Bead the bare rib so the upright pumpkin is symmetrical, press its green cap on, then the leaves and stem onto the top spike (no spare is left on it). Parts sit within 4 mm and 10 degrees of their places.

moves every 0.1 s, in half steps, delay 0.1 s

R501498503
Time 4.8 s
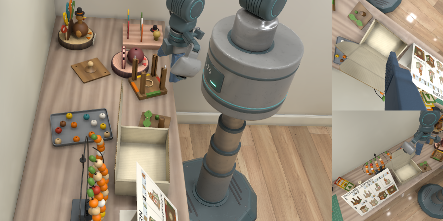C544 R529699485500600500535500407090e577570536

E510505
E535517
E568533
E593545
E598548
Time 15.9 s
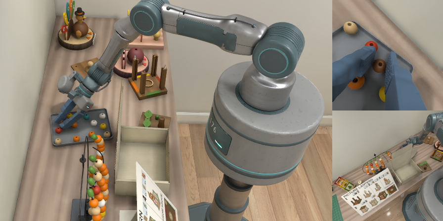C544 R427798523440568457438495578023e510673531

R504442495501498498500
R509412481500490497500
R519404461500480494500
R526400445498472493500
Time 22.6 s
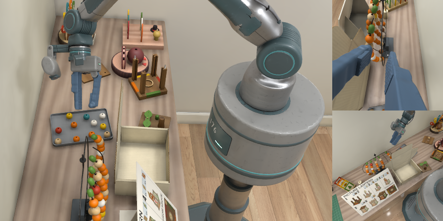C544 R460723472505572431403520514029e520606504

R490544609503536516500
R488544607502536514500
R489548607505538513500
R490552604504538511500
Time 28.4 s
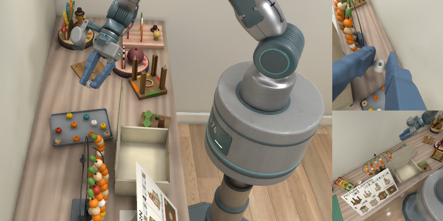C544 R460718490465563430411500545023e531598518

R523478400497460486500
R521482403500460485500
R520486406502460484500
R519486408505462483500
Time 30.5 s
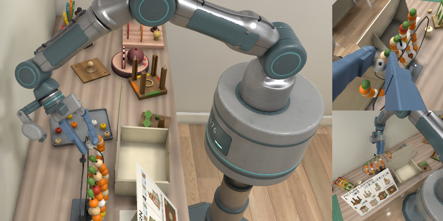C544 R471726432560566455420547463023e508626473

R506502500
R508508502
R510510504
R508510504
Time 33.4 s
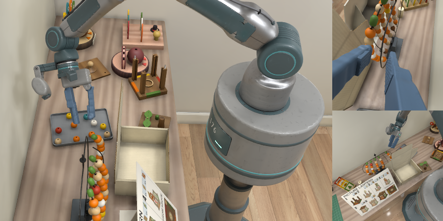C544 R460734466524571434403522488029e511620499

R492586580498520514500
R493588580498520514500
R494586578498520514500
R496588578498520514500
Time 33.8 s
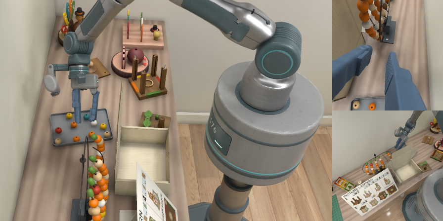C544 R458752483508571430401512501029e509630512

R499590577498522514500
R499590575498522514500
R500590573501522514500
R502590569501520514500
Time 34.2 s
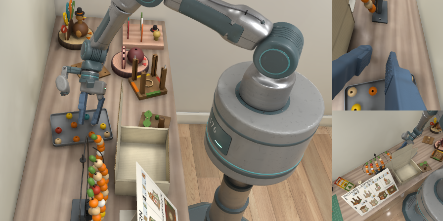C544 R456770498491570429401503515029e509643524

R506582556501518514500
R505568542501514512500
R503550522
R504538507
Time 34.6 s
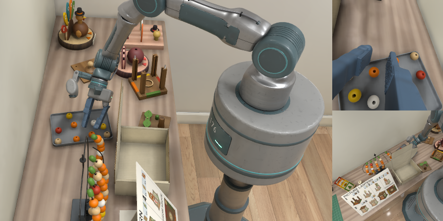C544 R456786509478568430403495526029e511658534

R502520500
R504506499500502500500
hold
hold
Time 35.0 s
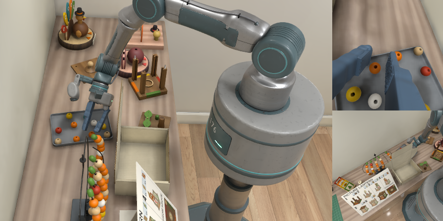C544 R457791510477568430404495527029e511663535

R502496498
hold
hold
R502496498
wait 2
R505510497
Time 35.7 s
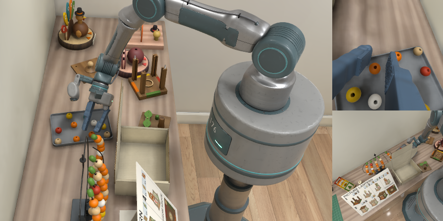C544 R456790510477568430404495527029e511663535

R507524496
R507530496
R504526499
R504518499
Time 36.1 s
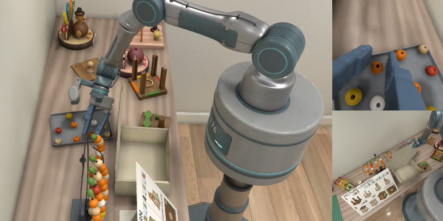C544 R457795509477568430404495527029e511667535

R504514499
hold
hold
R502498498
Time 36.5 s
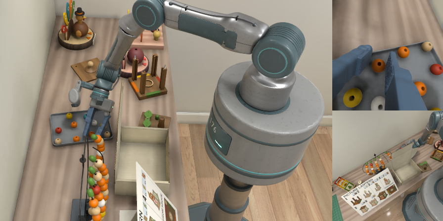C544 R457798509477568430404495527029e512670535

hold
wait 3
R504496501
hold
hold
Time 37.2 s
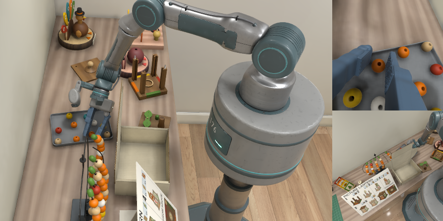C544 R457798509477568430404495527029e512670535

hold
R502498500500500500471
hold
hold
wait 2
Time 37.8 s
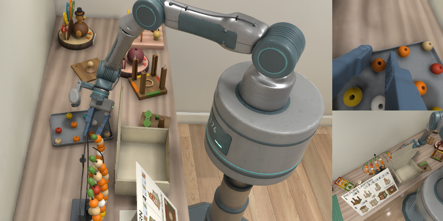C544 R457798510477568430404495527029e512670535

hold
hold
hold
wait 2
R502470498
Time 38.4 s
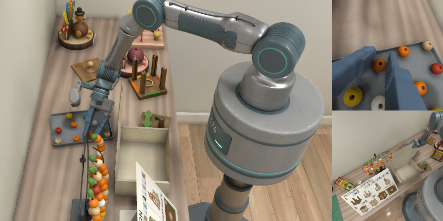C544 R457798510477568430404495527023e512670535

R503442495
R500414484502494498500
R499404467502488491500
R498398453501482487500
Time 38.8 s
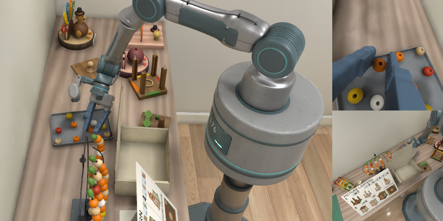C544 R457789509478568430404495526023e511661534

R503396444501480485500
R507398435499480486500
R506398431502480487500
R508402429502480487500
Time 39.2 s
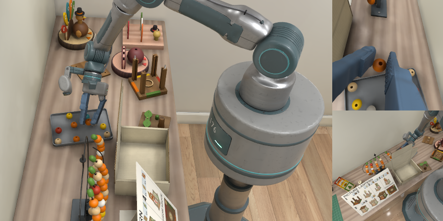C544 R457769498492571430401504514023e509643525

R509404427502480487500
R512406427502480486500
R512408425502478486500
R512408423504478485500
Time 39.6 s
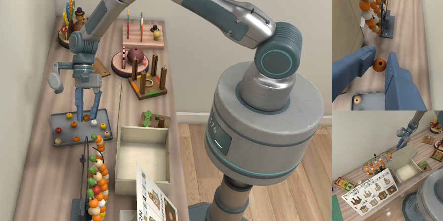C544 R459751484508572431401512501023e510629513

R512410419504478487500
R513412418504480485500
R516416416504480485500
R517422414504480485500
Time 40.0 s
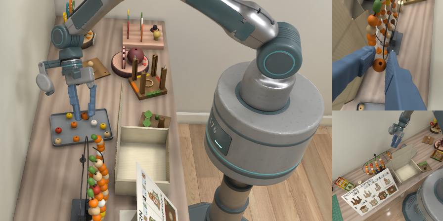C544 R461733468525573436403522487023e511619501

R521428409505478485500
R524442402505478484500
R529460398505478482500
R532492402505478482500
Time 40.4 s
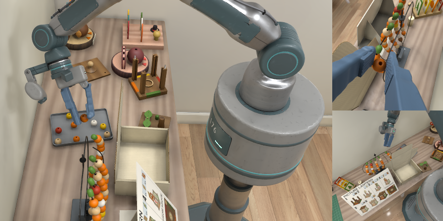C544 R464719450541572444409533475023e513614487

R532518412505480482500
R524534439503486484500
R515536464502490488500
R512528488
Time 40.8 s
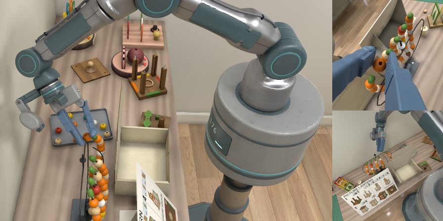C544 R470721433557568454418545464023e510622475

R512520500
hold
R506502504
R502498500
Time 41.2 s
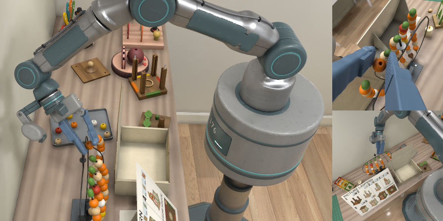C544 R471726432560566455420547463023e508626473

hold
hold
R504502502
R506506504
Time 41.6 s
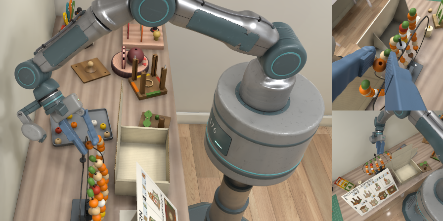C544 R471726432560567455420547463023e508626473

R508508504
R508508504
R510510504
R510512506
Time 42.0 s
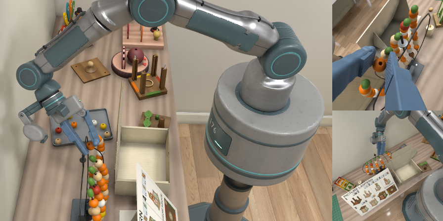C544 R472728433560567455420547463023e508626474

R508508504
hold
hold
hold
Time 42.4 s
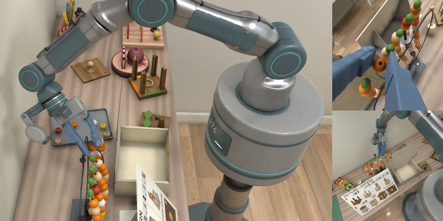C544 R473730434560567455420547463023e507627474

R504496498500500500510
R504496498500500500506
hold
hold
R502498500
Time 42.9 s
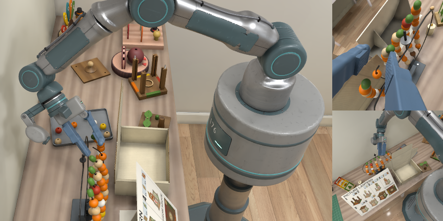C544 R473730434560567455420547463032e507627474

hold
hold
hold
R498476488
R490452484498500502500
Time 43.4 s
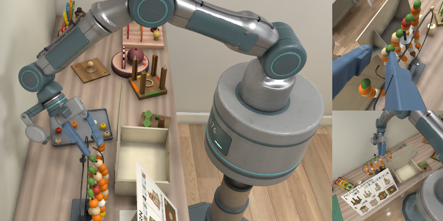C544 R473730434560566455420547463029e507627474

R480436509496504510500
R475442547492510518500
R471466586488512522500
R471498606486510520500
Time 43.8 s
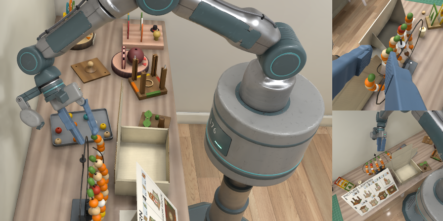C544 R468719437552569451415539465029e510619477

R477536608486508516500
R483558600488508514500
R494572592490506512500
R498576588489504514500
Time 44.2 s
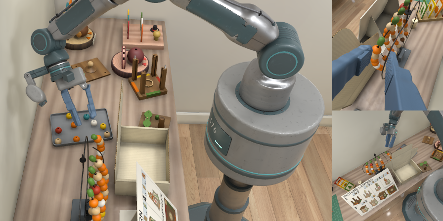C544 R463726459542569441409526467029e510620491

R503582584489504511500
R504586581491504511500
R504588579491504511500
R505590577491504511500
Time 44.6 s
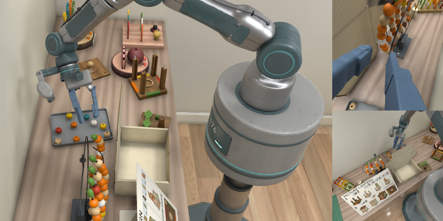C544 R463743476535567435407516467029e507631504

R510590576492504513500
R511590574492504513500
R513590573492506513500
R518592571491506512500
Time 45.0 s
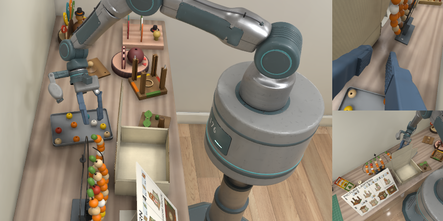C544 R464762491528565429405507469029e506646517

R523592569493506513500
R532588562493506513500
R538576550495506509500
R539562535498506508500
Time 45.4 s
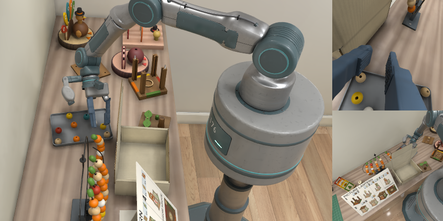C544 R468781505520562424404497473029e509664529

R528546518
R515534505
R503518499
R501506498500500500500
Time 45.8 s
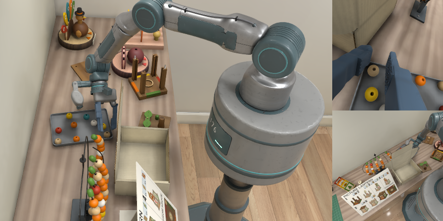C544 R473790509517562423403495475029e511672534

R503498499
hold
hold
R503506499
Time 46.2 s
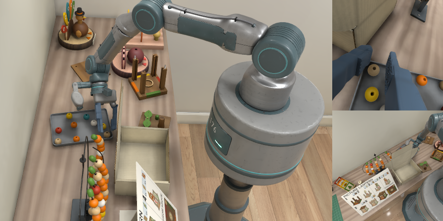C544 R473790509517561423403495475029e511673534

R504516501
R504522499
R502520501
R497512497
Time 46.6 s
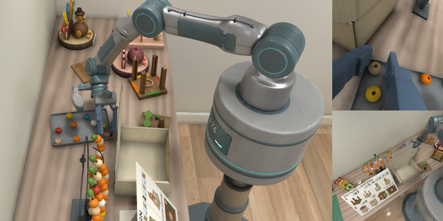C544 R473794509517561423403495475029e512678534

R491502495
R487496495
R487498495
R487498495
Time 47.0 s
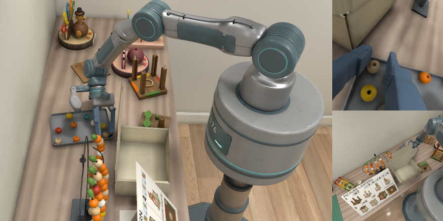C544 R471795508517561423403495475029e512680533

R487496494
R487496495
R489496496
R493498496
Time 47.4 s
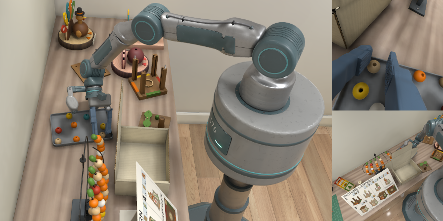C544 R467795508517561423403495475029e511682532

hold
hold
hold
R506502502
R509508503
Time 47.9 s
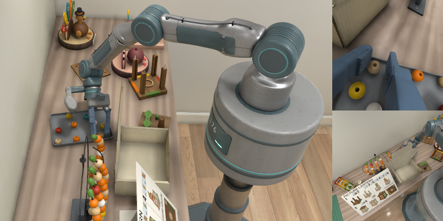C544 R467795507517561423403495475029e511683531

R511512504
R508508503
hold
R504498499
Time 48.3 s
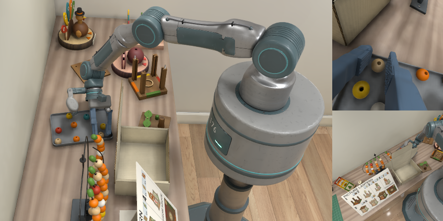C544 R468798508517561423403495475029e512685532

R504498499
hold
hold
R503496499500500500471
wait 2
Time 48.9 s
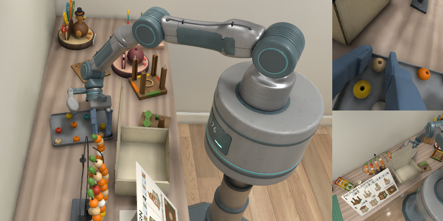C544 R468798508517561423403495475029e512685532

hold
hold
hold
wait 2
R503472499
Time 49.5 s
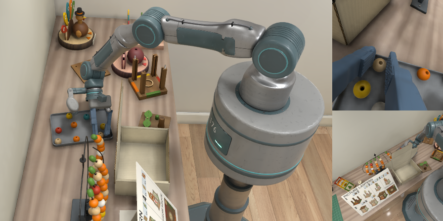C544 R468798508517561423403495475023e512685532

R501442496
R496414486503498499500
R498402470503494492500
R496394454503492491500
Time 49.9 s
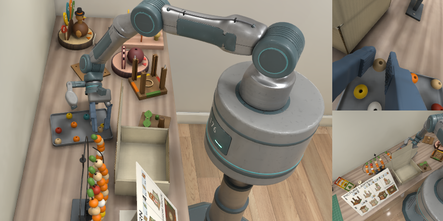C544 R468787507517562424403496475023e510674532

R496394446502492488500
R497394441503492489500
R497398437504490487500
R499398434505490487500
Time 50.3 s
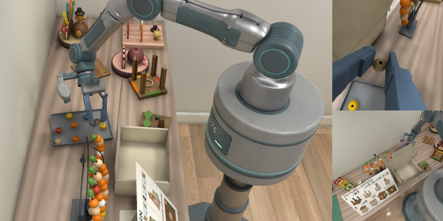C544 R466766496526563427405504470023e507655524

R501402430505492487500
R501402429505492487500
R502404427507492487500
R503406425506492489500
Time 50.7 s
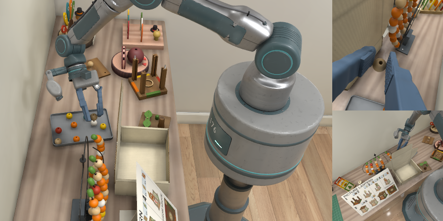C544 R466745480537563432408515464023e507635510

R504406424508492489500
R505410420508492489500
R506412418509494489500
R510420413509494489500
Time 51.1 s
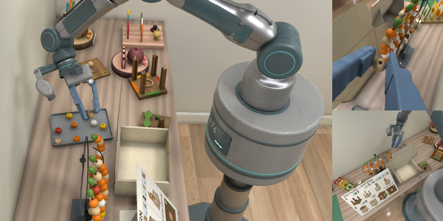C544 R466729467544564437411523461023e508626501

R511426409509492487500
R514444399509490487500
R517464395509490487500
R520498399509490486500
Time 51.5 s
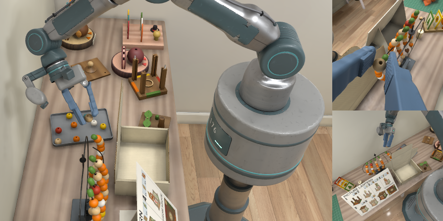C544 R468716448553565445416533458023e511618487

R518526413507490486500
R513540438505490486500
R505540464502492490500
R506530488
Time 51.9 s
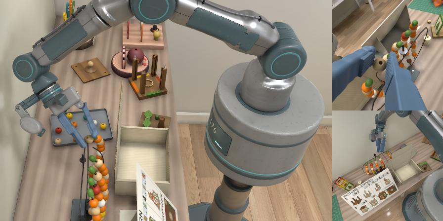C544 R471721432563562453423544454023e508625475

R510520500
R508508504500500500500
hold
R502500500
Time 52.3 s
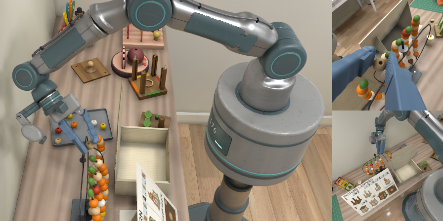C544 R472725432564561453424545453023e506629474

hold
hold
hold
R506502502
R508506504
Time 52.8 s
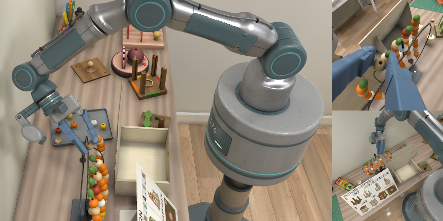C544 R472726432564561454424545453023e506630474

R510508504
R508508504
R508510504
R508512506
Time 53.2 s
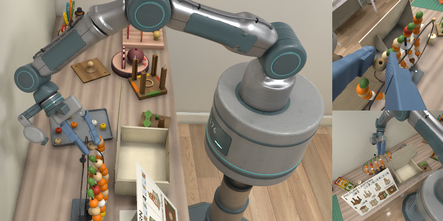C544 R473728433564561454424545453023e506630474

hold
hold
hold
R504498498500500500510
R504498498500500500506
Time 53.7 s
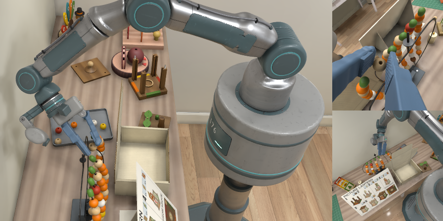C544 R473729434564561454424545453023e506631475

hold
hold
hold
hold
